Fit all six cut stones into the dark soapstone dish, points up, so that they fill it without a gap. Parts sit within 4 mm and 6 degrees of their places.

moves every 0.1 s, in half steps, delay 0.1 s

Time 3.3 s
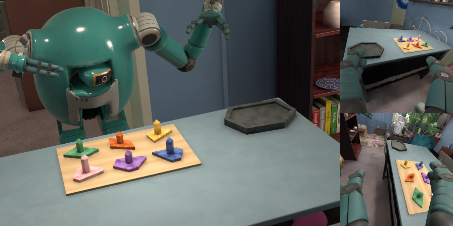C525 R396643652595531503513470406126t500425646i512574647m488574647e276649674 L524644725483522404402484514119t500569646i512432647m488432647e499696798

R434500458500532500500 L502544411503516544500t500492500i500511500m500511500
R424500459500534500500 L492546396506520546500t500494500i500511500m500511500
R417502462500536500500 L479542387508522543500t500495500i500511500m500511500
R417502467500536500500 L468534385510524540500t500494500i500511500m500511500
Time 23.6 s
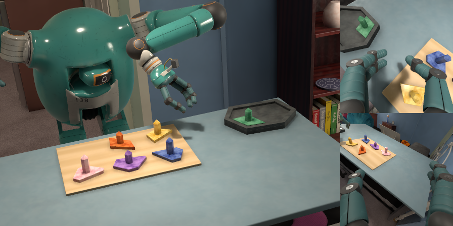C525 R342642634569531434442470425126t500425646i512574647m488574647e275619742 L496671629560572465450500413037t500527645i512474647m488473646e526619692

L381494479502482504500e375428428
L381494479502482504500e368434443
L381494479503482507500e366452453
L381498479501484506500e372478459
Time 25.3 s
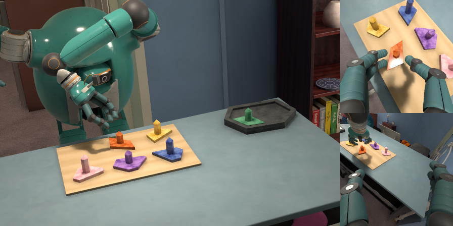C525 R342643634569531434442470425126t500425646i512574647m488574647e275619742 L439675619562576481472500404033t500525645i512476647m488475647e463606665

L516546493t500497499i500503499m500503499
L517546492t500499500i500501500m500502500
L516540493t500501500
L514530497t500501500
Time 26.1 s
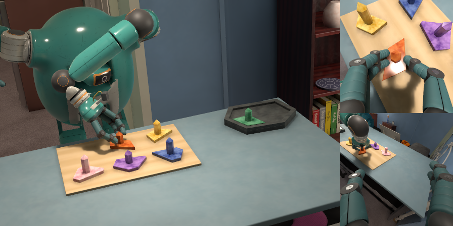C525 R342643634569531434442470425126t500425646i512574647m488574647e275619742 L444688617562576481472500404027t500523645i512479647m488479647e466613663

Lt500496501i500506500m500506500
hold
Lt500495500i500506500
Lt500494500i500501500m500507500
Lt500494499m500506499
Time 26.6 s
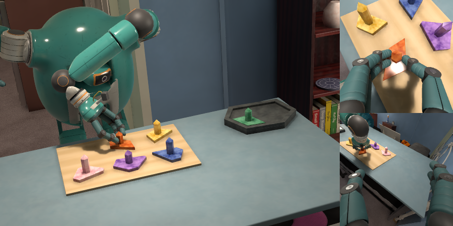C525 R342643634569531434442470425126t500425646i512574647m488574647e275619742 L444688617562576482472500404019t500519646i512483647m488482647e466613663

Lt500499499m500507499
Lm500507499
Lt500496499i500504499m500502499
Lt500492498i500506498m500504498
Lt500488496i500509497m500507497
Lt500490497i500508497m500506498
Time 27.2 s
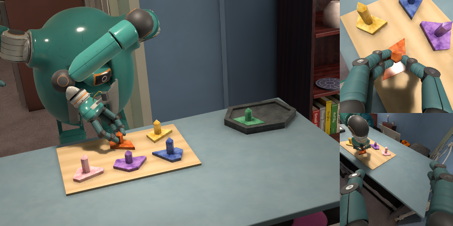C525 R342643634569531434442470425126t500425646i512574647m488574647e275619742 L444688617562576482472500404014t500516646i512483647m488488646e466613663

Lt500493497m500505498
L500494500
L502486501
L504474500i500507498
L506462502
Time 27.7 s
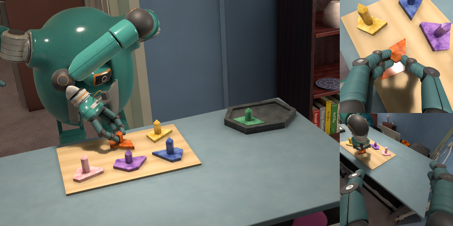C525 R342643634569531434442470424126t500425646i512574647m488574647e275619742 L444687617562576482472500404013t500516645i512483647m488488646e466612663

L518448505500504500500
L540434508500510500500t500491497i500508497m500506498
L567430514500520500500i500509497
L593438518500532500500t500490497m500507498e609436557
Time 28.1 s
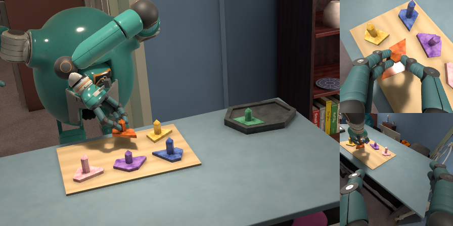C525 R342643634569531434442470424126t500425646i512574647m488574647e275619742 L448676618561576479468500405013t500516645i512483647m488488646e472605666

L611454523500542500500
L619470528500546500500m500507497
L622484527500548500500i500510496
L625492527500548500500e641508617
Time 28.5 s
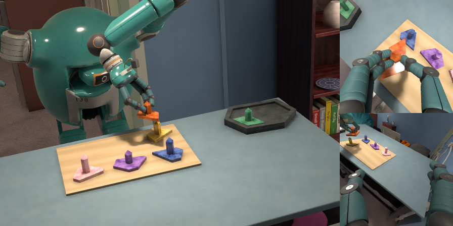C525 R342643634569531435442470424126t500425646i512574647m488574647e275619742 L474665623551576459438499421013t500515646i512483647m488487647e508595687

L625498527500548500500e632524633
L622500527500548500500e619540646
L625504527500548500500e599554655
L625504527500548500500
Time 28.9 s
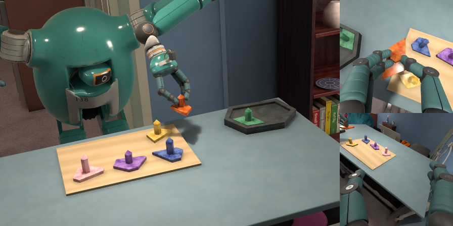C525 R342642634569531434442470424126t500425646i512574647m488574647e275619742 L498665628535576445416499445013t500515646i512483647m488487646e528599710

L622502525501546498500
L612502521501544498500
L604502518500542500500
L599502520500540500500
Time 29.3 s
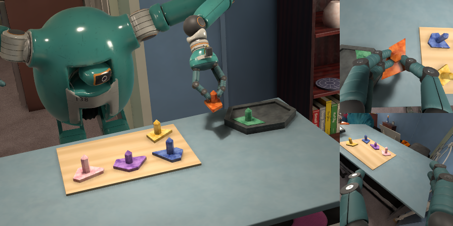C525 R342642634569531435442470424126t500425646i512574647m488574647e275619742 L523666634515576437403500477013t500515646i512483647m488487646e540612740

L593502518498538499500
L592502515498538499500
L594502516501538498500
L595502518501538498500
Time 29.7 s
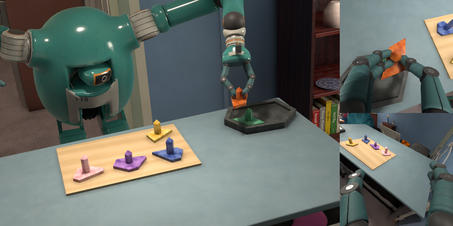C525 R342642634569531434442470425126t500425646i512574647m488574647e275619742 L544667638496576435400499505013t500515646i512483647m488487646e541617750

L598512517498534499500
L601526516498530499500
L581540513498520499500
L550548508
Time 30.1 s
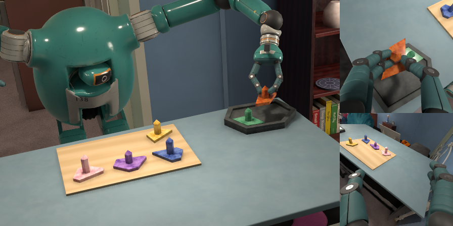C525 R342643634569531434442470425126t500425646i512574647m488574647e275619742 L566670643481577439404500530013t500515646i512483647m488487646e542617744

L524544503498502499500
L511532502
L502518501
hold
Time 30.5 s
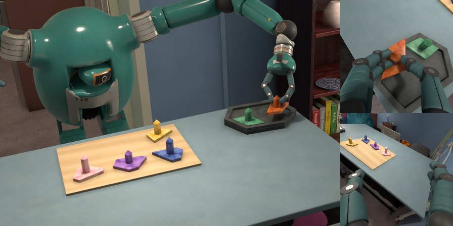C525 R342643634569531434442470425126t500425646i512574647m488574647e275619742 L573679644478576439406500534013t500515646i512483647m488487646e542619739

L500500500
hold
hold
L501500503
L500502504500502500500
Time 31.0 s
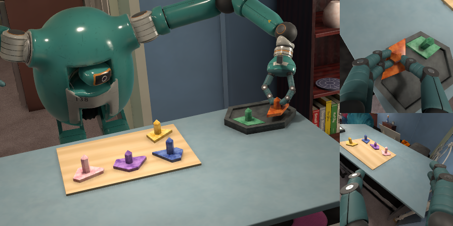C525 R342643634569531434442470425126t500425646i512574647m488574647e275619742 L573680644479576439406500533013t500515646i512483647m488487646e542619738

L500506504501504498500
L500508504502506497500
L498510503502506497500
L499512502502504497500
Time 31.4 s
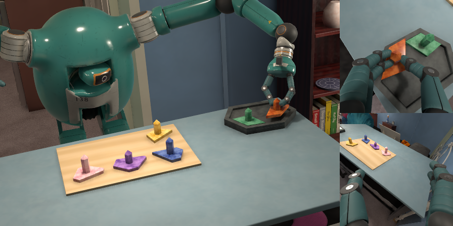C525 R342643634569531434442470425126t500425646i512574647m488574647e275619742 L573682645478577441407502537013t500515646i512483647m488487646e542619738

L500514500
L500514500
L501512498
L501510498
